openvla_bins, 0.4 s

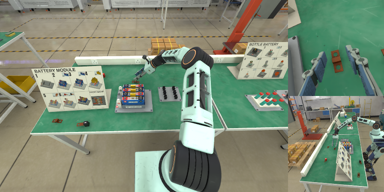R -61 -168 930, -70 36 62, 13 -78 61, 48. Base. Camera 1488, 0 -62 -78

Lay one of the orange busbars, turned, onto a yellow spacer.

127 133 133 128 126 126 89 128 128 128
